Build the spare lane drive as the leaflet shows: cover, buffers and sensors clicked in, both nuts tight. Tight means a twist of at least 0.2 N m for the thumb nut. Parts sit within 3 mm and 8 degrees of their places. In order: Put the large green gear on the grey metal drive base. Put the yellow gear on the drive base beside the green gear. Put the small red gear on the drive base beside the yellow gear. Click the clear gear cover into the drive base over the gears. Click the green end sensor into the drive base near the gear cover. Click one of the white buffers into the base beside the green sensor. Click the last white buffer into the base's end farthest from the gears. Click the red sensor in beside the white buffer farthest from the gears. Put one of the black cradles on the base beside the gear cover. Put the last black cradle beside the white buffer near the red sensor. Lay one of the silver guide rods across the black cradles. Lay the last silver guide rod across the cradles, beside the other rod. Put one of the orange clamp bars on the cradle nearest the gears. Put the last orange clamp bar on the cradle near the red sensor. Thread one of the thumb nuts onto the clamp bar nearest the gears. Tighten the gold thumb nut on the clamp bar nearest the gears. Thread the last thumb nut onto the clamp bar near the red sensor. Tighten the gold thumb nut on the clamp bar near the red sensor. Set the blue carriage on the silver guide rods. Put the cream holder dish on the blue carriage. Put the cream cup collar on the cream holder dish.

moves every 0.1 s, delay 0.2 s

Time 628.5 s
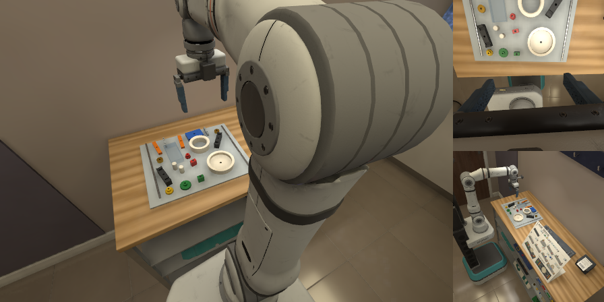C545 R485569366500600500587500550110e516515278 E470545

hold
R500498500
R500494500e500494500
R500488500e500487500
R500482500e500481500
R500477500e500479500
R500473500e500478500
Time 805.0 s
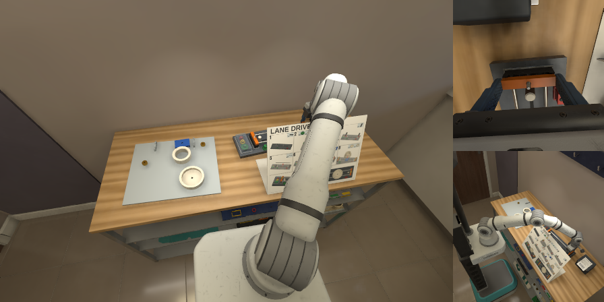C551 R608677432500600501526501403083e572578356 E491552

hold
hold
hold
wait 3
R500487499
R496476499
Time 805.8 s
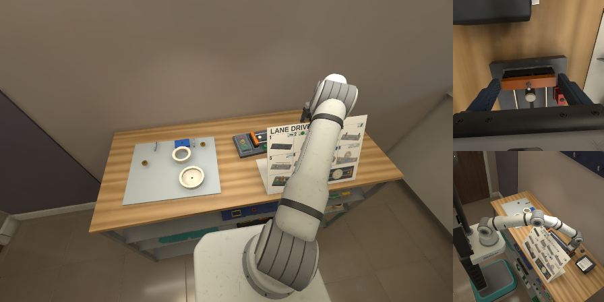C551 R608677432500600500526500403092e572578356 E491552

R479472496501497500500
R459478493500493500500
R445486491500488500500
R439494491500484500460
R437499490500480500460
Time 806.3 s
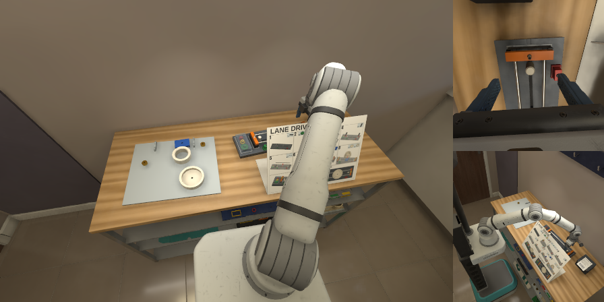C551 R594666430500600501535501406092e564564353 E491552

R437501490499478501460
R437501489499476501460
R438501490500474500464
R438500490500473500500
R437500490500472500500
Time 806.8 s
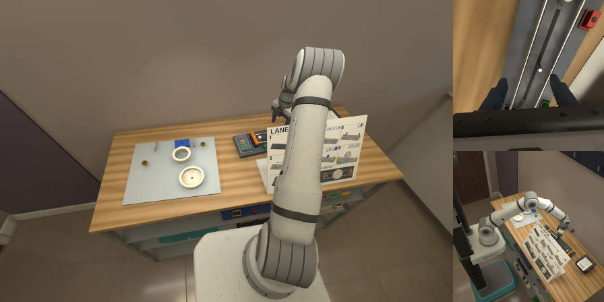C551 R561667424500600500569500428058e547553350 E491552

R438501490499471501500
R438501490499471501500
R437501489500472500500
R437501489500472500500
R437500490500473500500
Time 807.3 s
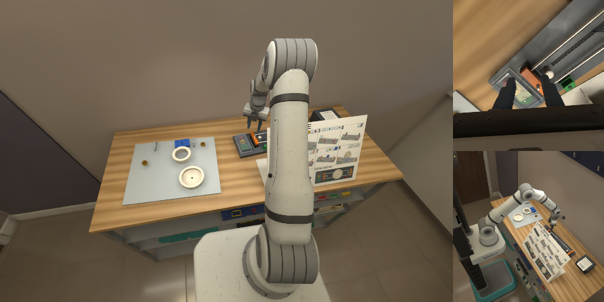C551 R528667419500600500596500472040e530549348 E491552

R438501490500474501500
R438501490500475501500
R438501490500477500500
R438501490500480500500
R440502490500483501500
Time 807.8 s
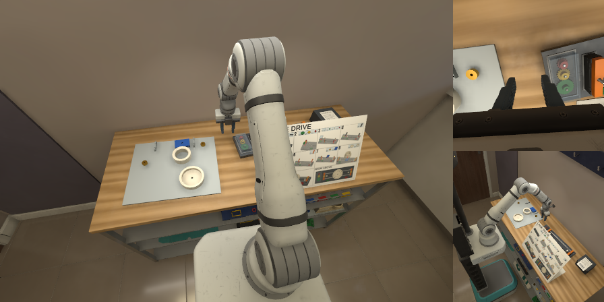C551 R495668413500600500598500518040e513549345 E491552

R448505492500487501500
R458509493500491500500
R473514495
R485514497500499501500
R495509499
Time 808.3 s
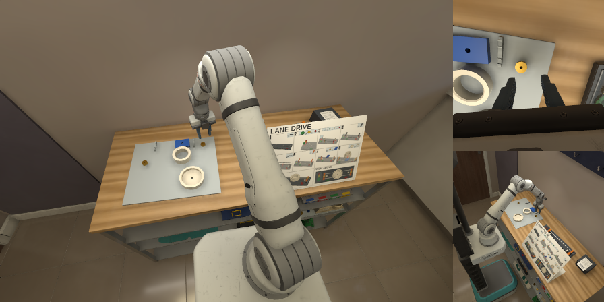C551 R471672409501600500592499538040e499553344 E491552

hold
R500500500500500500500
hold
R500501500
R500509500
R500518500
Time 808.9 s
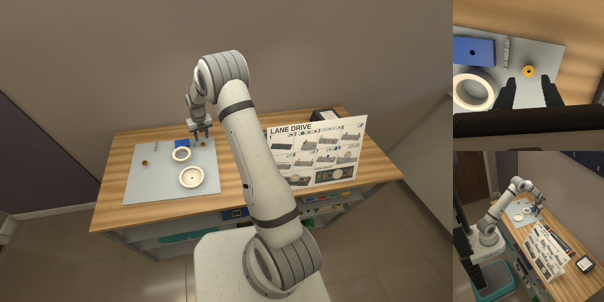C551 R469674409500600500592500538040e498555345 E491552

R501524500
R501524500
R500520500
R500514500
R500507500
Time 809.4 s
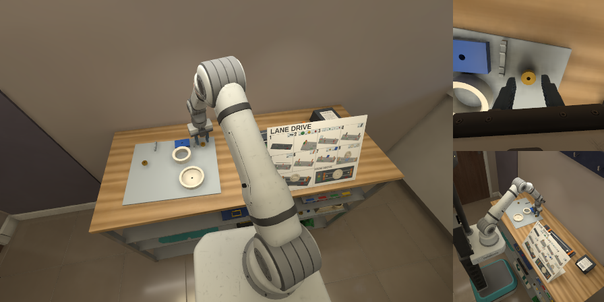C551 R469684409500600500592500538040e497561349 E491552

hold
hold
R500499499500500500473
hold
R500500500
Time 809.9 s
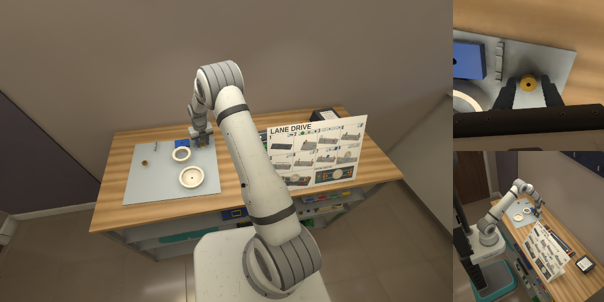C551 R469687409500600500592500538040e496562349 E491552

R500500500
hold
hold
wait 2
R500488500
R501476500500498500500
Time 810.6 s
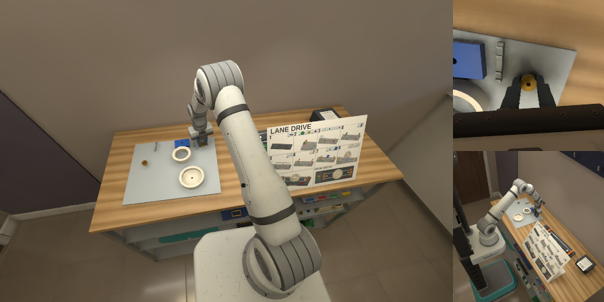C551 R469687409500600500592500538024e496562349 E491552

R505464500500488500500
R510461500500477500500
R516466501500470500500
R522475501499468500500
R525484501499467500500
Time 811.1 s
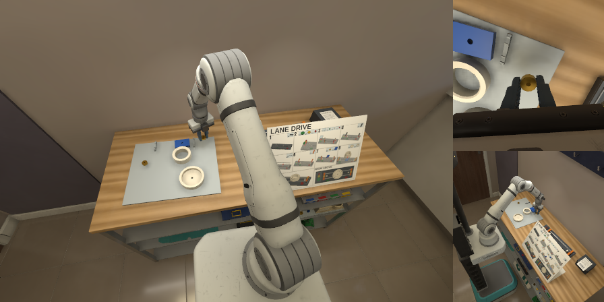C551 R473671409500600501578500563024e501552344 E491552

R526490501500466499500
R526495500500466499500
R525497501500466500500
R525499501500466500500
R525499501500466500500
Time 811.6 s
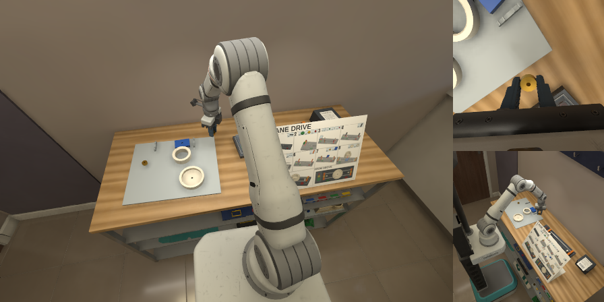C551 R486666410500600500528500596024e509547343 E491552

R524499501500466499500
R524499501500466499500
R524500501500465500500
R525500501500466500500
R526500501500466500500
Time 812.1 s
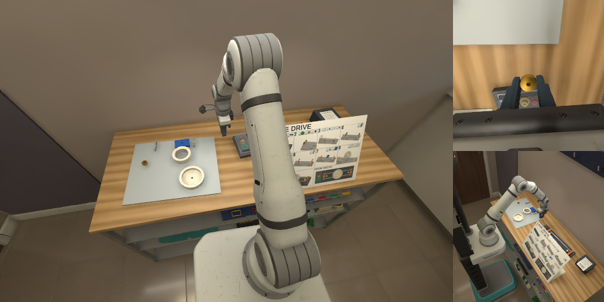C551 R499666410500600500467500594024e515545343 E491552

R527499501500466500500
R529499501500466500500
R531499501500466500500
R536500501500466500500
R540500501500469500500
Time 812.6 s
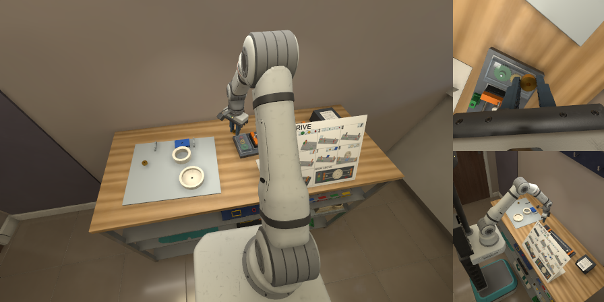C551 R514665411500600501418500558024e523544343 E491552

R542501501500480500500
R539502501
R530504501
R520506501
R509504501
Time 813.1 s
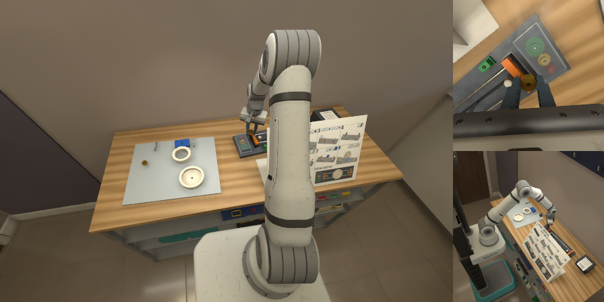C551 R533667412499600501405499531024e533545344 E491552

R503501500
hold
hold
R500500500
R500502500
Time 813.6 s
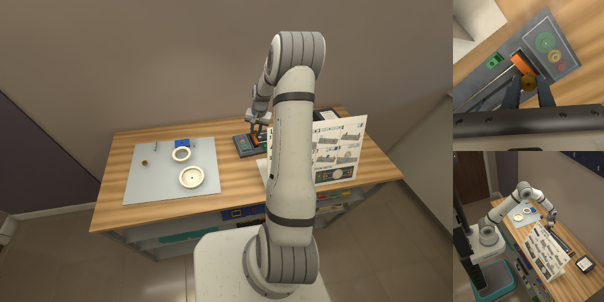C551 R536668412500600501405500531024e534545345 E491552

R499504500
R500506499501499500500
R500506499
R500506499500500500500
R500505500
R500506500
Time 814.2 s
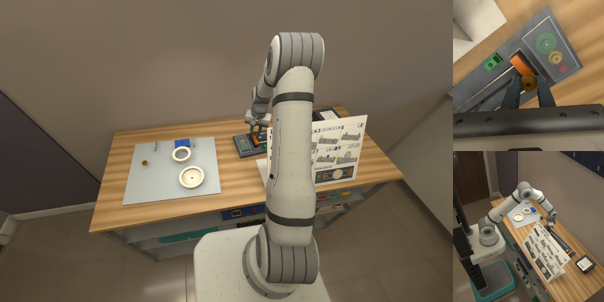C551 R536670412500600501405499530024e534546346 E491552

R500505500
R500505500
R500504500
R500503499
hold
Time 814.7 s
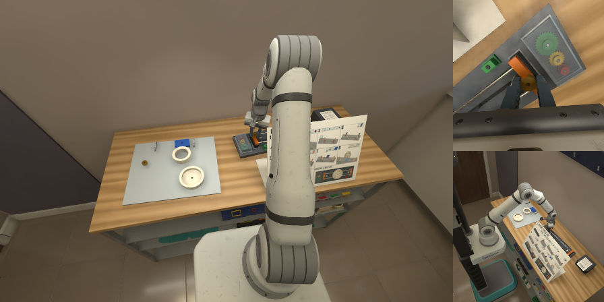C551 R536673412500600501405500531024e534548347 E491552

hold
R500502499500522500500
R500502499500545500500
R500502499500556501500
R500502499500557501500
R500502499500557501500
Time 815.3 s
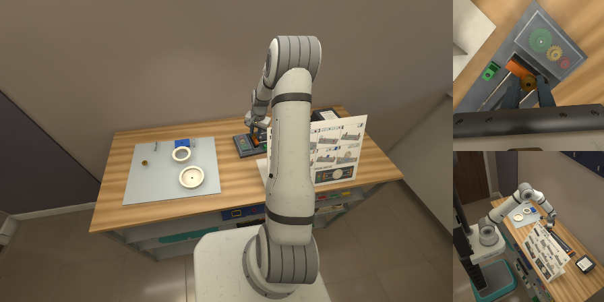C551 R536673412500600501425499566024e534548347 E491552

R500502499500557501500
R499502499500557501500
R499502499500557501500
R499502500500557501500
R499502500500557501500
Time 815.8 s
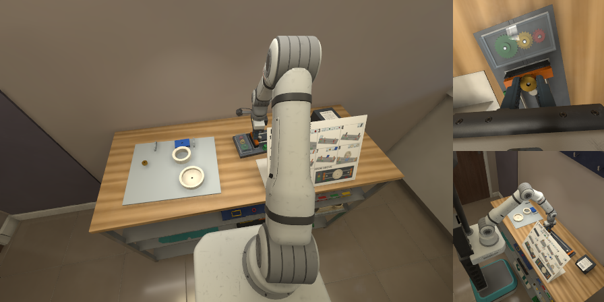C551 R536673412500600501516499599024e534548347 E491552

R500502500500557501500
R500502500500557501500
R500502500500557501500
R500502500500557500500
R500501500500557501500
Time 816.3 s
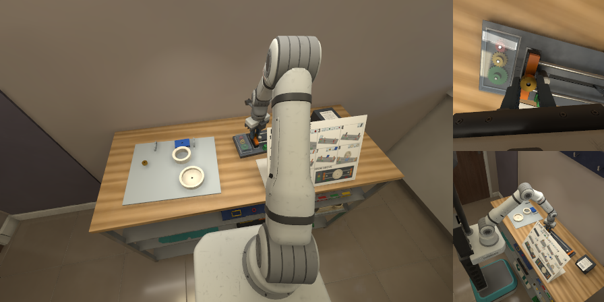C551 R536673412500600501592500538024e534548347 E491552

R500501500500557501500
R500501500500557501500
R500501500500557501500
R500501500500557501500
R500501500500557501500
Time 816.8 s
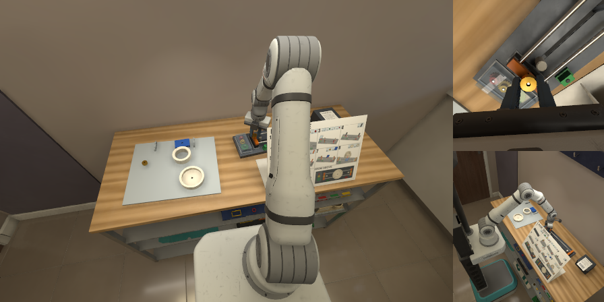C551 R536673412500600501581500441024e534548347 E491552

R500501500500557501500
R500501500500557501500
R500501500500556500500
R500501500501556500500
R500501499501556500500
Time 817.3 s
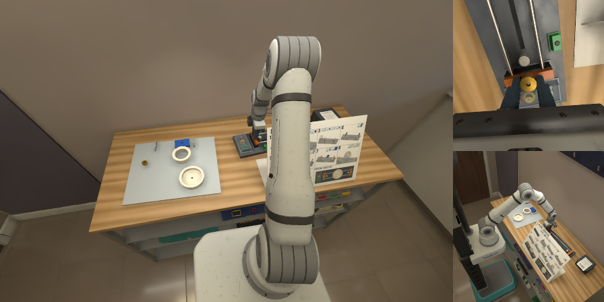C551 R536673412500600501491501400024e534548347 E491552

R500501499500557500500
R500501499500557501500
R500501499500553501500
R500501499500533500500
R500501499500513500500
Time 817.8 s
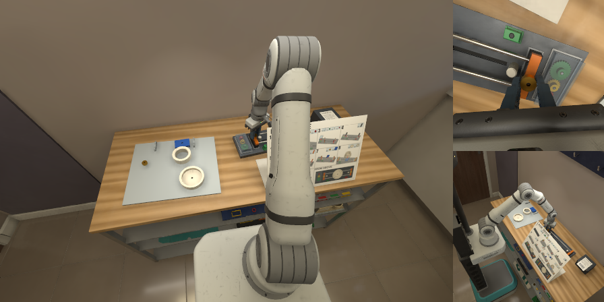C551 R536673412500600501411500455024e534548347 E491552

hold
hold
R500500500500500500500
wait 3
R500500500500500500510
R500500500500500500509
hold
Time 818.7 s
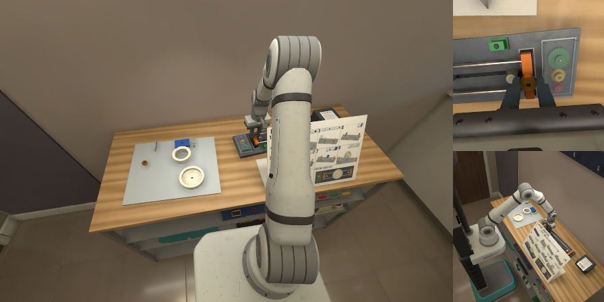C551 R536673412500600501403500474024e534548347 E491552

hold
R500499500500498500500
R500500499500481500500
R500501499500460500500
R500501499500447500500
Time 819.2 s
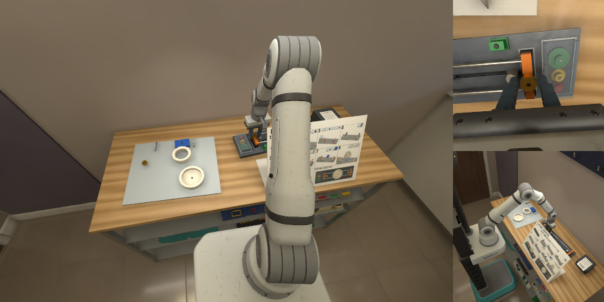C551 R536673412500600501404500471033e534548347 E491552

R500500500500444499500
R500500500500443499500
R500500500500443500500
R500500500500444500500
R500499500500444500500
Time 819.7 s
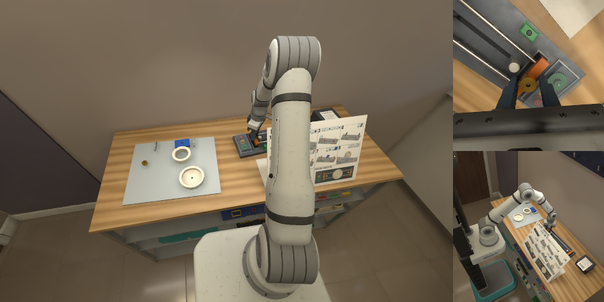C551 R536674412500600501469501405033e534548347 E491552

R500499500500444499500
R500500500500444499500
R500500499500444500500
R500500499499444500500
R500499500500444499500
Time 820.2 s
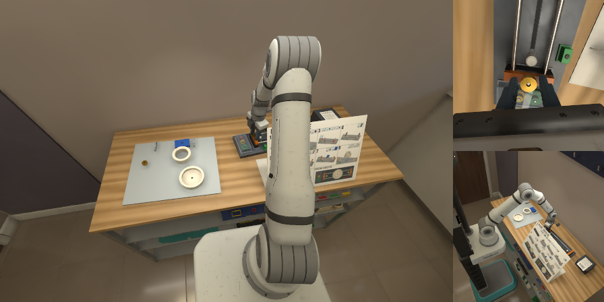C551 R536674412500600501564501423033e534548347 E491552

R500500500500443499500
R500500500500443500500
R501500500500444500500
R500500500500444499500
R500500500500444499500
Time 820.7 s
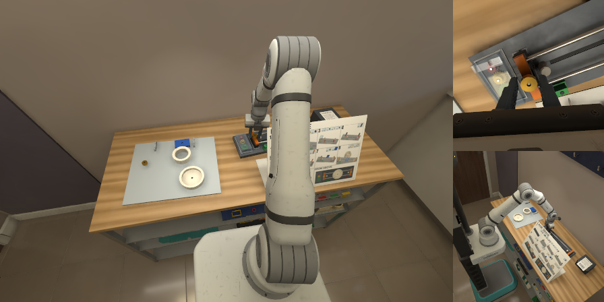C551 R536674412500600501599500515033e534548347 E491552

R500500500500444500500
R501500500500444500500
R500499499500444499500
R499499499500444499500
R499500500500443500500
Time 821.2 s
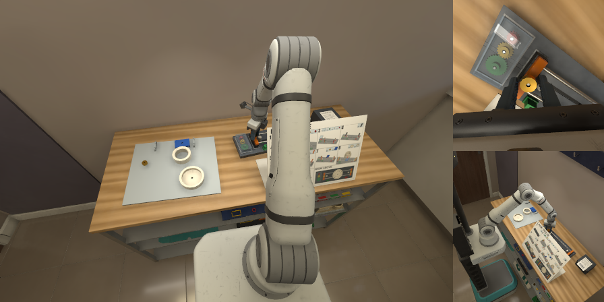C551 R536674412500600501540499592033e534548347 E491552

R501500500500443500500
R501500500500444499500
R500499500500444499500
R499500500500444500500
R500500500500445500500
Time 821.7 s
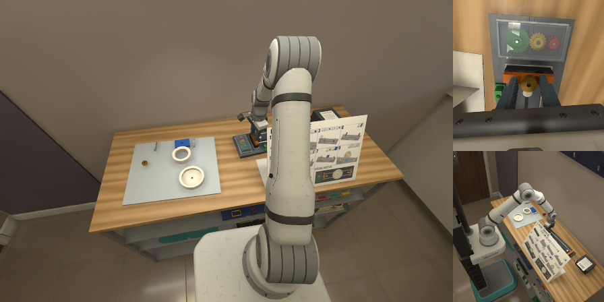C551 R536674412500600501443499582033e534548347 E491552

R501500500500462500500
R500499500500484500500
R500500500500497500500
R500500499500500500480
hold
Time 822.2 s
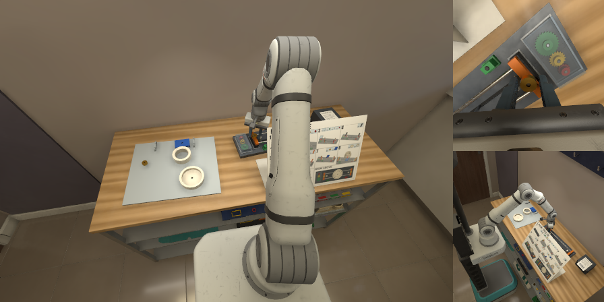C551 R536674412500600501405499531033e534548347 E491552

hold
hold
hold
hold
hold
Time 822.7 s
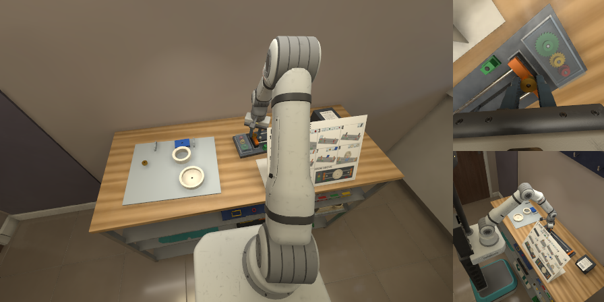C551 R536674412500600501405500531024e534548347 E491552

hold
R500500500500523500500
R500500500500545500500
R500500500500555500500
R500500500500556500500
R500500500500556501500
R501499500501556501500
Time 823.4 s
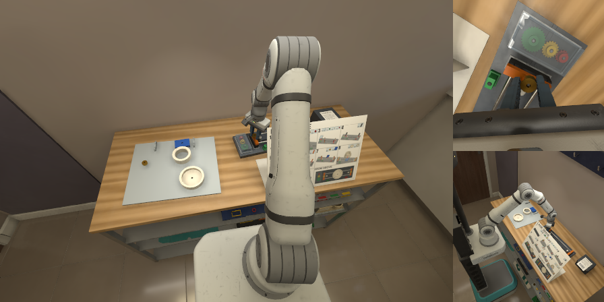C551 R536674412500600501440499580024e534548347 E491552

R501499500501557500500
R501499500500557500500
R501499499500556500500
R501499499500556500500
R501499499500556500500
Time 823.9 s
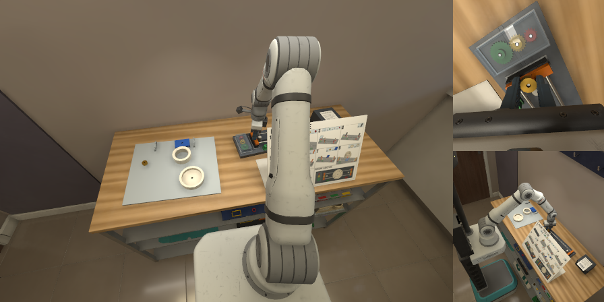C551 R536674412500600501537499593024e534548347 E491552

R500499499500557500500
R500499499500557501500
R500499499500556501500
R500499499500556501500
R500499499500556500500
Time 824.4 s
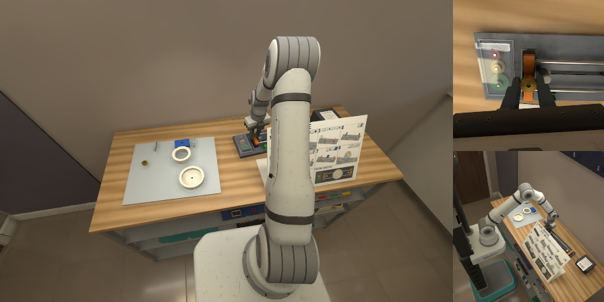C551 R536674412500600501598500517024e534548347 E491552

R500499499500556500500
R499499499500556501500
R499499499500557501500
R499499499501557501500
R499499499501556500500
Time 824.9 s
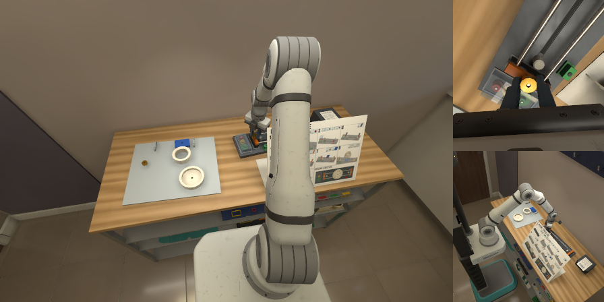C551 R536674412500600500567500426024e534548347 E491552

R499499499500556501500
R499499499500556501500
R499499499500557501500
R499499500500557500500
R499499500500556500500
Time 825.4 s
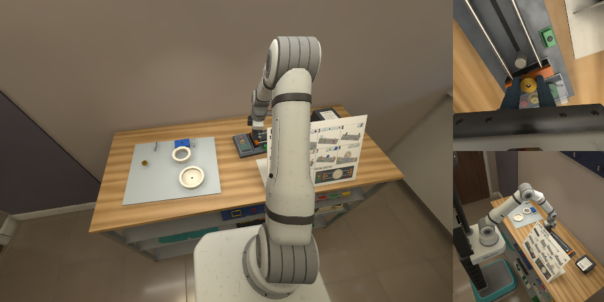C551 R536674412500600501472501404024e534548347 E491552

R499499500501556500500
R499499500501553500500
R499499500501534501500
R499499500500513500500
R500499500500502500500
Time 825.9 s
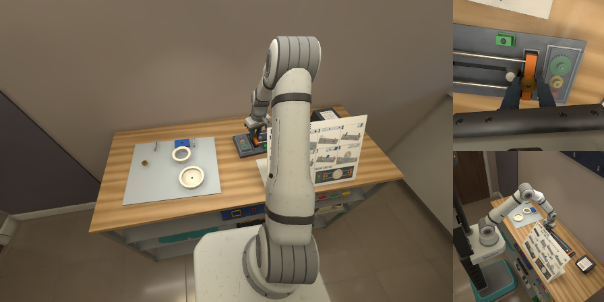C551 R536674412500600501405500469024e534548347 E491552

hold
R500499500500500500510
R500499500500500500509
hold
hold
